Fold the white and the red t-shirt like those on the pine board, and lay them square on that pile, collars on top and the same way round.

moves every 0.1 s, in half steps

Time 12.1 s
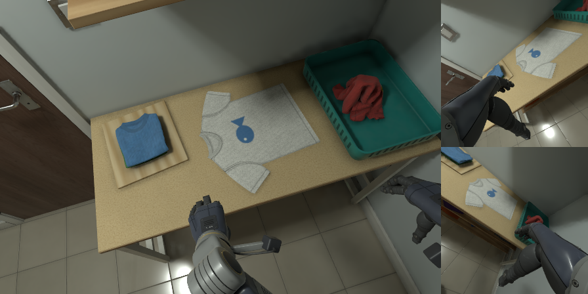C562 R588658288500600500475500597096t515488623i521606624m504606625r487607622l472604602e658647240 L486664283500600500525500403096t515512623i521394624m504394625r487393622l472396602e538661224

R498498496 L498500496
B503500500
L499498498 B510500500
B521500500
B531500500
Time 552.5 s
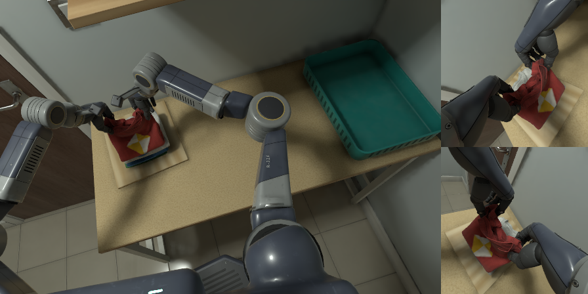C562 R426674374502598482425514565003t516538624i522556625m505555625r488549622l472551610e516630335 L399674362512598486498486401002t516461623i521443626m504443625r488449622l472447609e365629269

R491518521498500496500 L491518521496500500500
R493520520497498495500 L491520521496500500500
R493520520497498495500 L493520520494500501500
R492520518498500496500 L492520518
R492520515498500496500 L492520515496500502500
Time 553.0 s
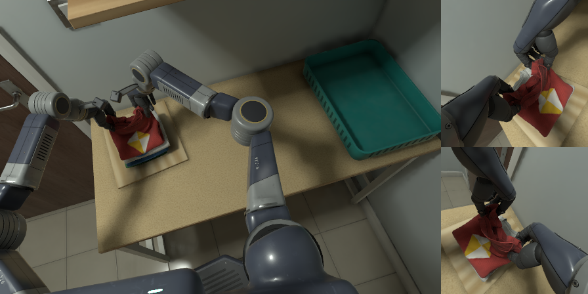C562 R423680380506597478425519564003t516538624i522556625m505555625r488549622l472551610e507632335 L396680369512597481498481402002t516461623i521443626m504443625r488449622l472447609e371632276

R492522515 L492522515
R494524515499500498500 L492524514497500499500
R494524515499500498500 L493524513497500499500
R493524513499500498500 L495524512498502501500
R495526512499500498500 L494526510498502501500
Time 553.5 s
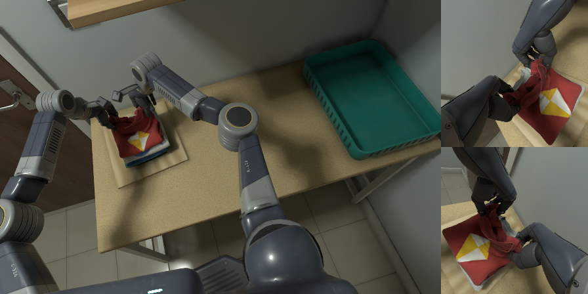C562 R421687385508597477426521563003t516538624i522556625m505555625r488549622l472551610e499636334 L394687373512597478497479402002t516460623i521443626m504443625r488449622l472447609e378635280

R497526511 L494526510498500501500
R498524508500500500500 L496526509
R498524505 L497524506
R500522504 L496520502
R499516503 L498514501
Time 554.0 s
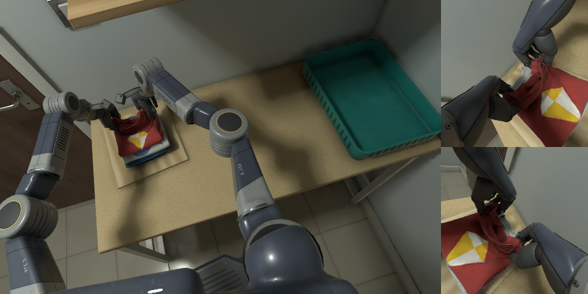C562 R420694388508597476426522563003t516538624i522556625m505555625r488549622l472551610e494639332 L393694376512597477497478403002t516460623i521443626m504443625r488449622l472447609e383639284

R500510500 L500510500
hold
R503500496 L500500496
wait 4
L501498493
hold
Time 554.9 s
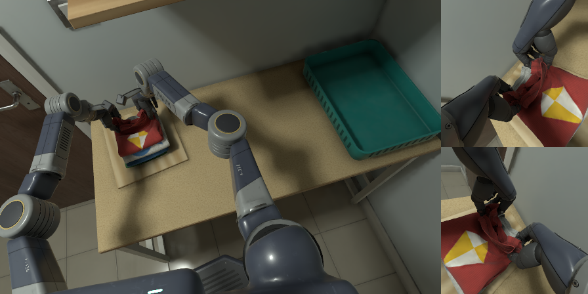C562 R419695388508597476426522563003t516538624i522556625m505555625r488549622l472551610e493640332 L393695376512597478497478403002t516460623i521443626m504443625r488449622l472447609e383639284

hold
hold
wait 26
L503502496
R504500498501500502500 L503504496502500499500
R504500498504500503500t501519493i498489496m500494497r500502500l500502500 L501504497504500500500t501483494i499511496m500505498r500499500l500498500
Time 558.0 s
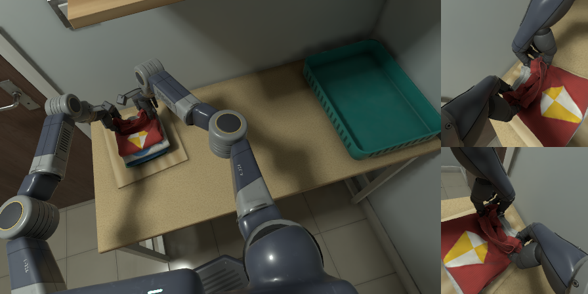C562 R419695388508597477426521563003t516538624i522556625m505555625r488549622l472551610e493640332 L393696376512597478497478402002t516460623i521443626m504443625r488449622l472447609e383640283

R504500498505500504500t500506498i499498499m499500499r500508500l499507500 L501504497507500501500t500496498i500503498m500500499r500494500l499494500
R503500501505500504500t499497500i499503500m499504500r500510500l500512500e510500501 L500502500507498501500t499505501i500498500m500497500r500492500l501494500
R503498501506502506500t499496500i500503500m500504500l500509500e512500505 L498500501507498501500t499506501i500497500m500497500r500492500l500494500
R501496502506502506500t499493500i500506499m500507499r500508500l500506500 L500498500509500500500t499509501i500495500m500495500r500493500l500493500
R501498502506500506500i500504499m500504499r500505500l501503500 L499498498509500500500t500508500i500495500l500494500
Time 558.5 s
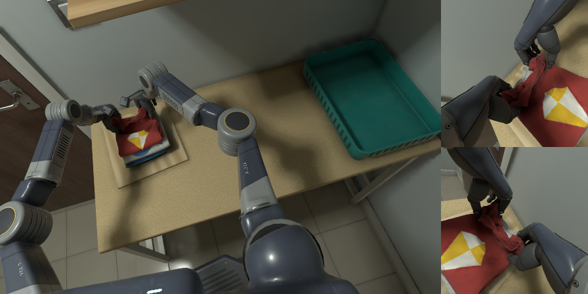C562 R419696389503598481425515565012t515533624i521560626m504560625r488559622l472562610e499641333 L392697377512598485498485401012t515466624i521439626m504440625r488440622l473439609e379641281

R499496503507500508500t500492500i500507499m500505500r500507500l501506500 L498496501509498500500t500507500i500494500m500495500r500494500l500493500
R499496503507502508500t500495500i500504500m500503500 L499496503509498500500t500503500i500497500m500497500r500496500
R499496503506502506500t500496500i500504500m500505500r500506500l500506500 L497496504509500500500t500503500i500496500m500495500r500494500l500494500e495500498
R500496504506500506500t500497500i500504500m500505500r500505500l500505500 L496496505509500500500t500503500i500497500
R497496506507500508500t500497500m500505500r500505500l500505500 L494494506509498500500t500504500i500496500m500495500r500495500l500495500
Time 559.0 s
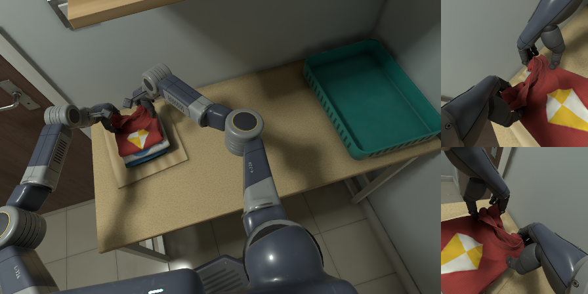C562 R419695392496599487425505566028t515526624i521568625m504568625r488569622l473571610e503642334 L391696379512599494499494400027t515474624i521432626m504432625r488432622l473430609e375642278

R496496509507502510500t500496500i500504500m500504500r500504500l500504500 L495496507512498500500m500497500
R497494515508502511500e505500502 L493496513516498500500t500503500i500497500m500497500r500497500l500497500
R494492522511502512500t500497500i500503500m500503500r500503500l500503500e502502499 L488494520518498499500t500503500i500497500m500497500r500497500l500497500
R493490524514502513500r500502500 L485490522518498499500t500503500i500497500
R495490523512502514500 L486488521519498501500
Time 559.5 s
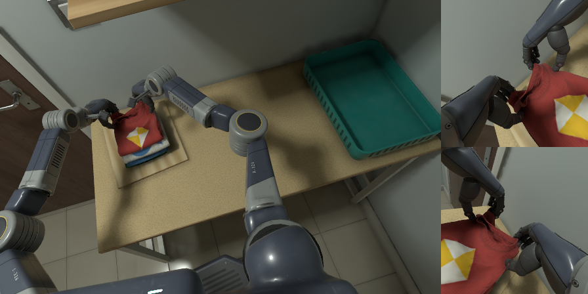C562 R416693398485599497426490567037t515521624i521573625m504573625r487573622l473575610e505644334 L388694385512599510501510400036t515478624i521428626m504428625r488427622l473425609e373644276

R497484520510502510500 L488484516516498500500
R499478514507502508500 L491478509511498499500
R499470510507502508500 L494470506509498500500
R499464507506502506500 L495464503507498501500
R502464504505500504500 L496464500505500502500
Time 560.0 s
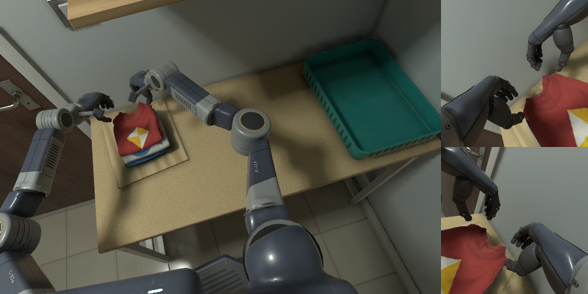C562 R415686403478597504429481567037t515521624i521573625m504573625r487574622l473575610e507643334 L385687389512597519503519402037t515479624i521427626m504427625r488427622l473425609e371644275

R504466500504500503500 L496466497504500500500
R507468496 L497466495e496482497
R508468493 L498468492
R510470493 L498470488
R511472492 L499470485
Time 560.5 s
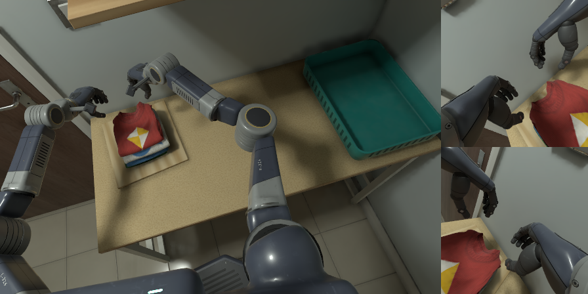C562 R417678402477597505429480567037t515521624i521573625m504573625r487574622l473575610e510640335 L384679387512597521503520402037t515479624i521427626m504427625r488427622l473425609e369639274

R513472491 L499468482
R513470486e516484500 L500468479
R515472482e521484500 L501470477
R520474482e523484501 L502472474
R519476481 L504476475
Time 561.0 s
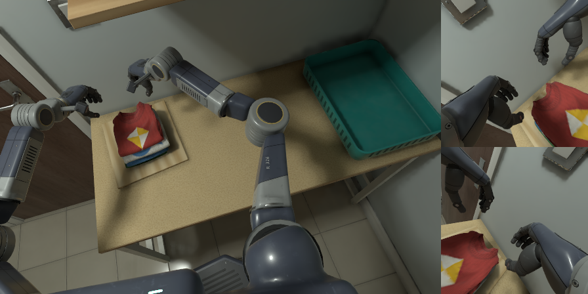C562 R421671399477597505429480567037t515521624i521573625m504573625r487574622l473575610e516635336 L384671382512597521503520402037t515479624i521427626m504427625r488427622l473425609e364635269

R517480482 L504478477
R513484486 L503482480
R509488488 L500488484e494492494
L501494490e498494496
Le502496504
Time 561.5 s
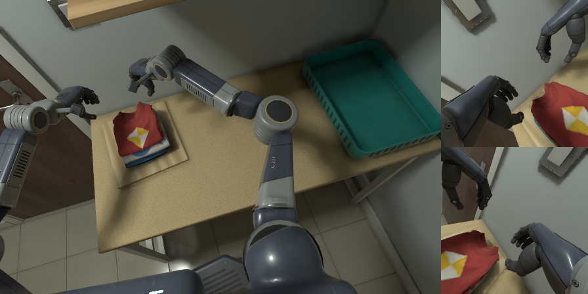C562 R424668396477597505429480567037t515521624i521573625m504573625r487574622l473575610e521633335 L384668378512597521503520402037t515479624i521427626m504427625r488427622l473425609e361633266

hold
hold
hold
hold
L502498499
hold
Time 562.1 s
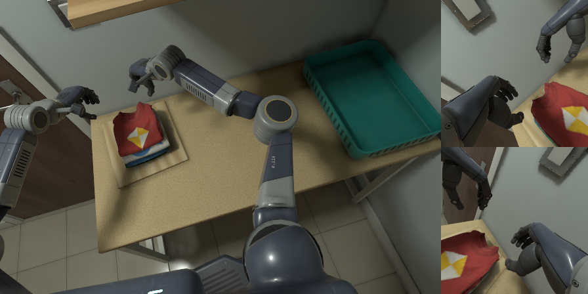C562 R424668396477597505429480567037t515521624i521573625m504573625r487574622l473575610e521633335 L384668378512597520503520402037t515479624i521427626m504427625r488427622l473425609e362633266

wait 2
Rt504501501i500504501m500501501 L501498497
Rt529515498i501521500m500511502r500505501
Rt548536486i503546491m500534503r498525501l497510498
Rt548556468i504556480m500562490r497546494l492525493
Rt522564456i504545477m501561481r496558480l489538484
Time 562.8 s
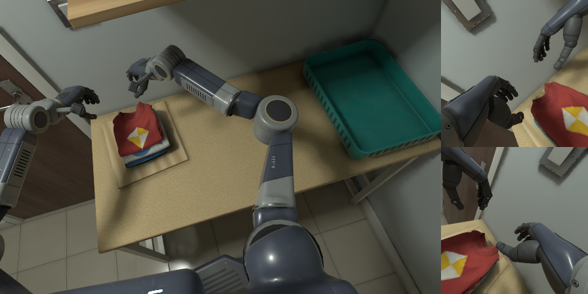C562 R424668396477597505429480567045t562551613i524615619m504607628r486597623l470585608e521633335 L385668379512597520503520402037t515479624i521427626m504427625r488427622l473425609e362633266

Rt496552461i503527480m501541480r497546476l491535480
Ri502513488l496520486
Rt492511492i501506493m500510491r499511490l499508493
Rt493504498m500507493l499505494
R502500495501498502500t496502500 L501498493t500501500m500499500r500499500l500499500
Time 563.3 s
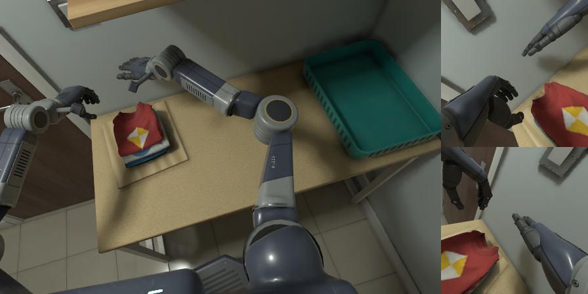C562 R424668396477597505429480567030t560602575i527643597m505652604r483644598l461620589e521633335 L385668379512597520503520402037t515479624i521427626m504427625r488427622l473425609e362633266

R502502492502496504500t497501500 L500498487501500502500
R504506486502492504500t497501500 L497496477501502502500t500502500i500499500m500498500l500498500
R507508483505488504500t498501500 L493494467501504502500t500501500m500499500r500499500
R508512477506484506500t497502500 L491496459501504502500t500502500i500498500m500498500r500498500l500498500
R509516475507480508500t499501500 L493496454502504504500i500498500
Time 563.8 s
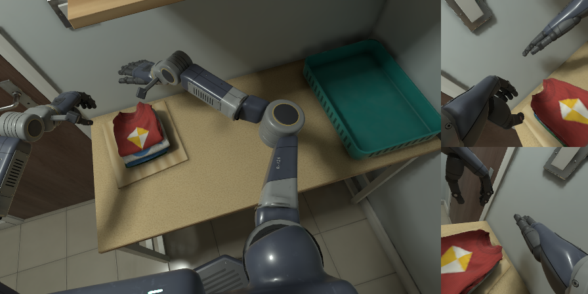C562 R424670393473596506425476561030t555604575i527643597m505653602r482645597l460623585e526638335 L383667373511597521501521402039t515480624i521426626m504426625r488426622l473423609e357633260

R509518475507480508500t499500500 L494496451t500502500i500497500m500498500r500498500l500498500
R509520475507480508500t502499500 L496496450501502502500i500498500
R509520475507480508500t498501500 L496496450501504502500t500503500i500498500m500498500r500498500l500498500e479496457
R509522475507480508500t499501500 L497498449501504502500
R509522475507480508500t500500499 L500498450502504504500t500503500i500498500m500498500r500498500l500498500
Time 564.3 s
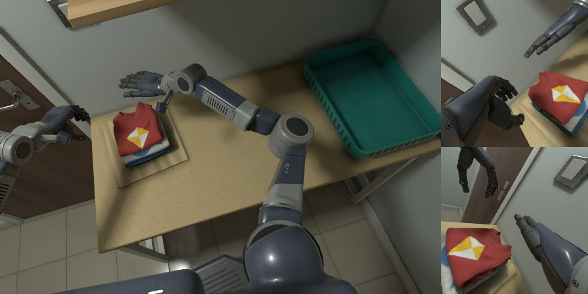C562 R426676386464593506416465542029t555604575i527643597m505653602r482645597l460623585e532650332 L381666358509597522497523403046t515484624i521423626m504423625r488423622l473420609e350632247

R507524476507478508500t501500500 L503498451502504504500r500498500
R507524476506478506500t497501500 L505498451501504502500t501502500i500498500m500498500r500497500l500498500
R510524476506480506500t493502500 L506500453501504502500r500498500l500498500
R508526477507480508500t497501500 L509500454501504502500t500502500i500498500m500498500r500498500l500497500e491498466
R505528477505478509500t502499500 L511500453499504503500i500498500l500498500e492492464
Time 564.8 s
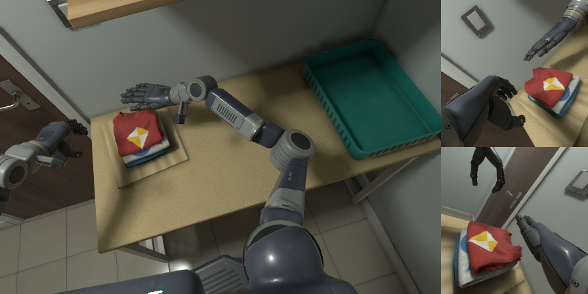C562 R428683380457590504412457521028t551605574i527643597m505653602r482645598l460623585e534661328 L382666345508597524493524403050t515486624i521421626m504420625r488420622l473417609e347633236

R500528475504478507500e491530491 L513502452499506503500t500502500i500497500m500498500r500498500l500498500
R493528474504480507500 L515506453501506502500t500502500i500498500
R485528472504480507500 L515508453502504504500t500503500i500498500m500497500r500497500l500498500
R477534469502478508500t501500500 L515516453502504504500t500502500r500498500
R472534470502478508500 L516518455501506502500t500502500i500498500m500497500r500498500l500498500
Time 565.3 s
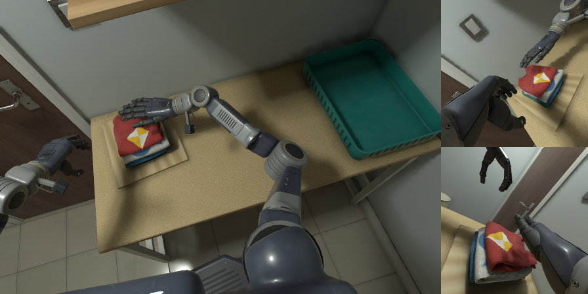C562 R425691372450587497413450502029t555604574i527643597m505653602r482645597l460623585e529670325 L386669333506597525488526404057t515489624i521418626m504417625r487417622l473414609e345634225

R468534470502478508500 L518520454501506502500
R466532471502480508500 L519520455501504502500t500502500i500498500r500498500l500499500
R469530472503482505500t501500500e473508496 L519518460499504503500l500499500e499504473
R476524477502486504500e469502501 L517514468t500502500i500498500m500499500e501500481
R482516485502490504500e470502498 L514510479501502502500r500499500e500504487
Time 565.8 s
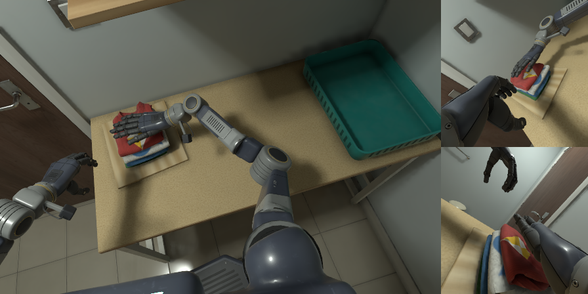C562 R416700365446584489418445485030t557604574i527643597m505653602r482645597l460623585e520674325 L390674322505597525483526405061t515491624i521415626m504415625r487415622l472412609e345637216

R488510491502494504500t497501500 L508506486
Rt496501500
Rt497501500
Rt501500500
hold
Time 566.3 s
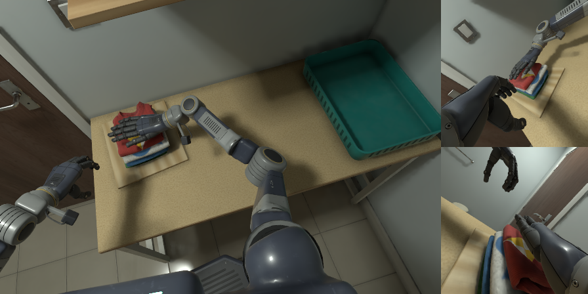C562 R414702364445583489419444483029t554604574i527643597m505653602r482645597l460623585e517674324 L391675320505597526483526405062t515492624i521414626m504415625r487414622l472412609e345637214

hold
R502502499
R502504499
R503508496
R503512496
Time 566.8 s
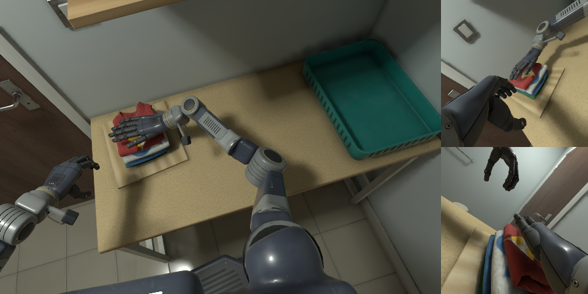C562 R414703364445583489419444483029t556604574i527643597m505653602r482645597l460623585e517675324 L391675320505597526483526405062t515492624i521414626m504415625r487414622l472412609e345637214

R502514499
R502516499
R501518497
R501518497
R501516497
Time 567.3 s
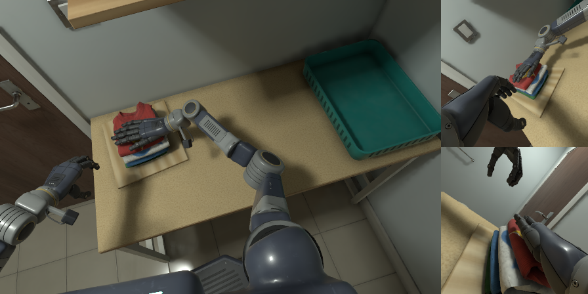C562 R414707364445583489419444483029t556604574i527643597m505653602r482645597l460623585e516677323 L391675320505597526483526405062t515492624i521414626m504415625r487414622l472412609e345637214

R502516499
R504518498
R503518496
R502516499
R502516499
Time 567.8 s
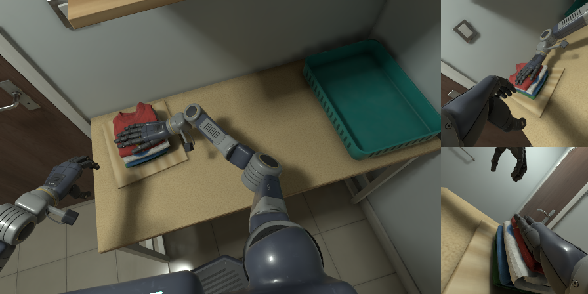C562 R414713364445583489419444483030t556604574i527643597m505653602r482645597l460623585e514678322 L391675320505597526483526405062t515492624i521414626m504415625r487414622l472412609e345637214

R501514497
R501512497
R502510499
R504508498
hold
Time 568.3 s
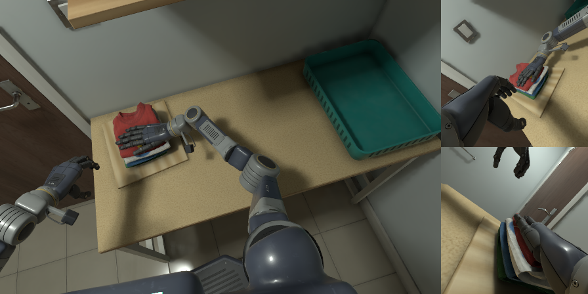C562 R414716364445583489419444483030t556604574i527643596m505653602r482645597l460623585e513679321 L391675320505597526483526405062t515492624i521414626m504415625r487414622l472412609e345637214

R502502499
hold
hold
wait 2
R504502498499500498500
R504504498500500496500
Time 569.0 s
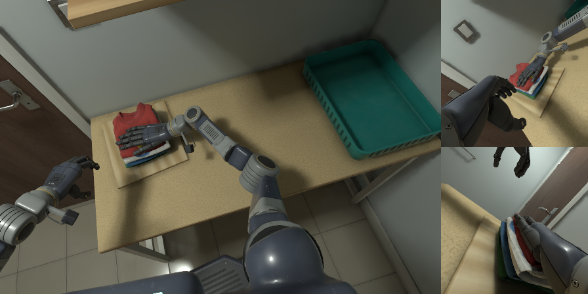C562 R414717364446584488418445483030t556604574i527643596m505654602r483645597l460623585e513679321 L391675320505597526483526405062t515492624i521414626m504415625r487414622l472412609e345637214

R504506498
R504506498501500497500t500499500l500500501
R504508500502500495500
R504508500502500495500t499499500
R504508498502500495500i500500501l500499500e500492504
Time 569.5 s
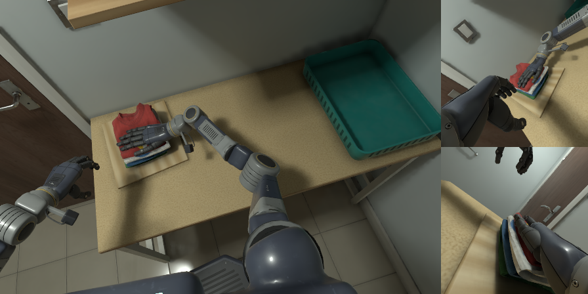C562 R414718364450586489416448482031t555603574i527644596m505654602r483645597l460623585e513678322 L391675320505597526483526405062t515492624i521414626m504415625r487414622l472412609e345637214

R504506498t498501501l499500499e500492504
R504506500t498501501l500500499
R504506498499500498500m500499500l500499501
Rt501500500r500499501
Ri500498502
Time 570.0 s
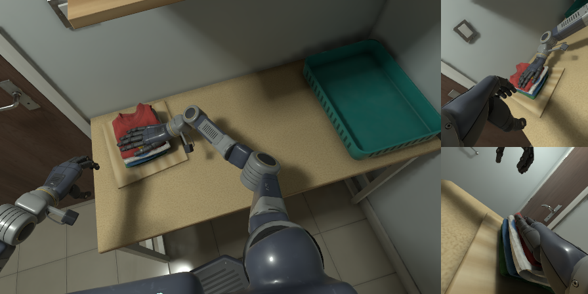C562 R415718364451586489416449482030t555604575i527644596m505653601r483645597l460623585e513677322 L391675320505597526483526405062t515492624i521414626m504415625r487414622l472412609e345637214

Rl500499502
Rm499499501r499499501
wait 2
Rl500499501
Rm500500501r500498502
R502500499
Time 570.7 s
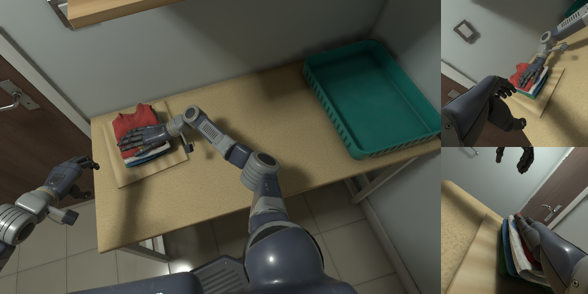C562 R415718364451586489416449482030t556604575i526643597m504653602r482645597l460623586e513677322 L391675320505597526483526405062t515492624i521414626m504415625r487414622l472412609e345637214

R504492498
R504482498r500499501
R502474499500500500500i501499501l500499500
R502468499
R501464497499500503500i501500500r500501499l500501499
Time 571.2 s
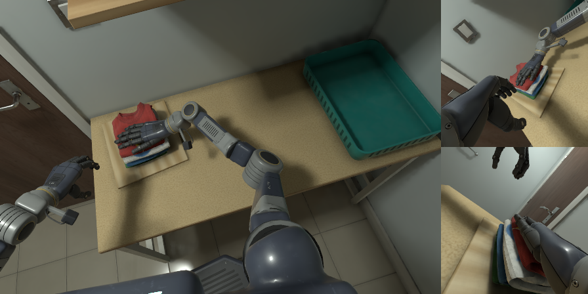C562 R415712364451586489416449482029t556604575i527642598m504653602r482644599l460621586e515676323 L391675320505597526483526405062t515492624i521414626m504415625r487414622l472412609e345637214

R501468497499504503500i500501499m500500499
R500474500501506502500
R497478504500510500500
R494480510500516500500
R492482515500518500500e509494504
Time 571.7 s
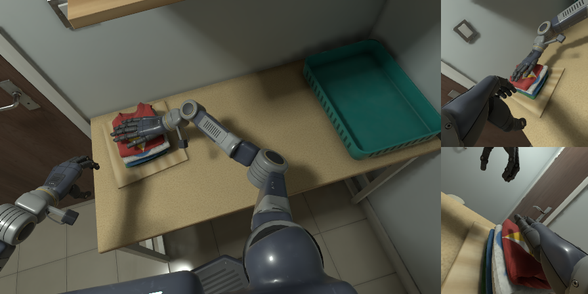C562 R413706366449586494415449491029t556604575i527643597m504653602r482644598l460623585e518676323 L391675320505597526483526405062t515492624i521414626m504415625r487414622l472412609e345637214

R489482522500518500500e503490505
R487484530501518502500e492490507
R483488532501518502500e488490507
R485490531500516500500
R486492528500514500500
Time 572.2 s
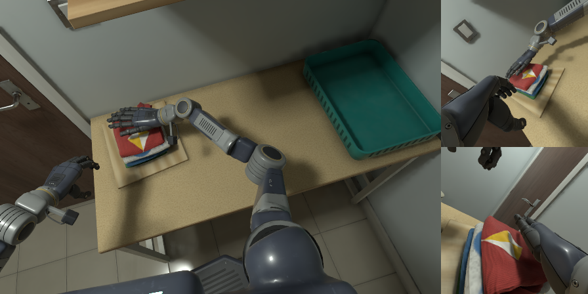C562 R409702375449586502414449505029t556604575i527643597m504653602r482644598l460623585e517673325 L391675320505597526483526405062t515492624i521414626m504415625r487414622l472412609e345637214

R489496522500512500500
R492498515500508500500
R498498508
hold
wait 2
R502500499
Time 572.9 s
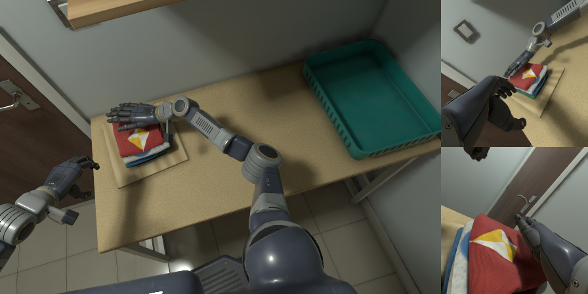C562 R408702378449586505415449509029t556604575i527643597m504653602r482644598l460623585e515672326 L391675320505597526483526405062t515492624i521414626m504415625r487414622l472412609e345637214

R501504502
R499506503
R498508505501498502500
R498510508
R498512508500498500500
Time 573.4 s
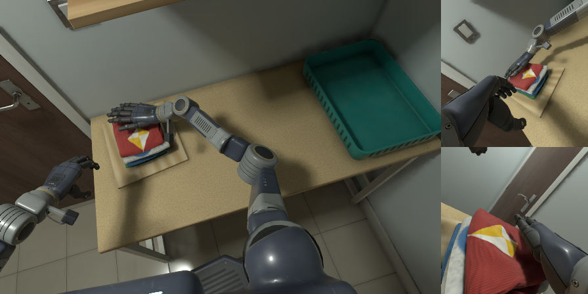C562 R407705380448586504415448508029t556604575i527643597m504653602r482644598l460623585e512672326 L391675320505597526483526405062t515492624i521414626m504415625r487414622l472412609e345637214

R498512505
R498514505500498500500
R499514503
R501512502500498500500
R501514502
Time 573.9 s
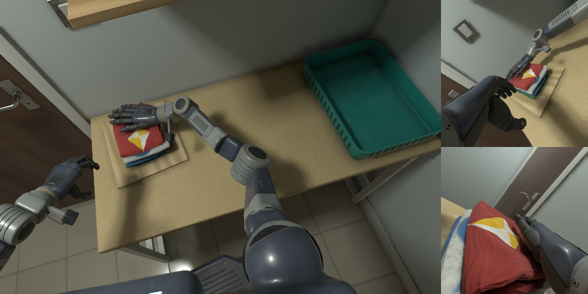C562 R406709382449586503415448506029t556604575i527643597m504653602r482644598l460623585e507672325 L391675320505597526483526405062t515492624i521414626m504415625r487414622l472412609e345637214

R501514502
R502516499
R501516497
R502514499
R504516500
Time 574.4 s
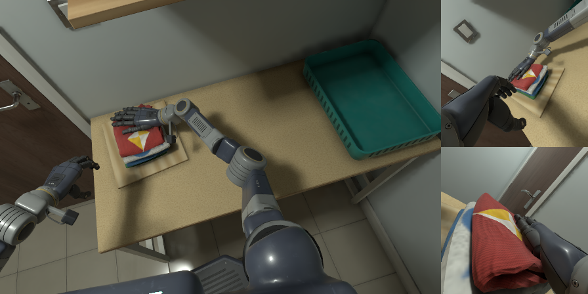C562 R406714382449586503415448506029t556604575i527643597m504653602r482644598l460623585e504672324 L391675320505597526483526405062t515492624i521414626m504415625r487414622l472412609e345637214

R502514499
R501512497
R501508497
R504508498
hold
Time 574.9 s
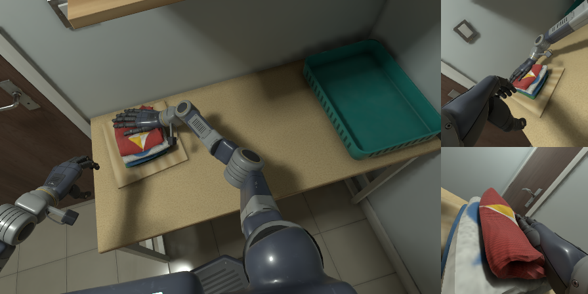C562 R406716382449586503415449506029t556604574i527643597m504653602r482644598l460623585e502673324 L391675320505597526483526405062t515492624i521414626m504415625r487414622l472412609e345637214

hold
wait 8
R504492498
R503482496
R503470496t500500499
R503460496e515486510
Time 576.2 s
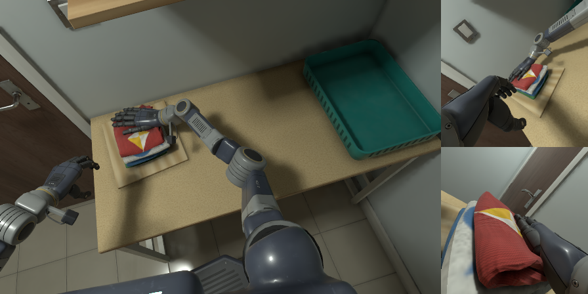C562 R406713382449586503414449506029t555604574i527643597m504653602r482644598l460623585e504673324 L391675320505597526483526405062t515492624i521414626m504415625r487414622l472412609e345638214

R504454498e516482512
R504452495t500500501e517486511
R507458492501504497500t500500501
R510464490500508496500
R519468485498510496500
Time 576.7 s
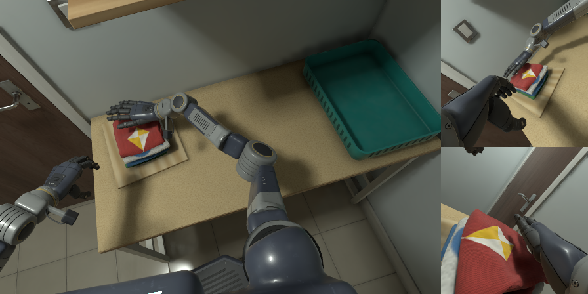C562 R407702381451587505414450509029t556604575i527643597m504653602r482645598l460623585e512670327 L391675320505597526483526405062t515492624i521414626m504415625r487414622l472412609e345637214

R525468479498512496500t501500500
R531470474500512496500
R537474468500510496500t499500500
R541476466498510496500t497501500e562480501
R544476464498512496500
